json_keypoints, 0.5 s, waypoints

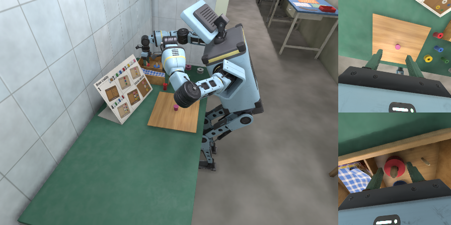R 695 -244 43, 0 1 -100, -1 -100 -1, 65. L 382 286 283, 0 1 -100, 1 -100 -1, 65. Base. Camera 182 1233 912, 14 -72 -68, -97 -22 3
{"right": {"points": [695.0, -245.9, 163.4, 694.9, -201.9, 44.0, 694.3, -286.5, 42.8]}, "left": {"points": [381.5, 284.8, 403.3, 382.5, 243.3, 283.1, 381.5, 327.9, 283.6]}, "base": [0.0, 0.0, 0.000]}

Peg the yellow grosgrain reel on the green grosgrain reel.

{"right": {"points": [690.8, -243.0, 222.5, 689.5, -198.7, 103.2, 688.8, -283.3, 101.8]}, "left": {"points": [381.3, 283.8, 403.4, 382.5, 242.8, 282.9, 381.3, 327.4, 283.8]}, "base": [-0.1, -0.3, 0.000]}
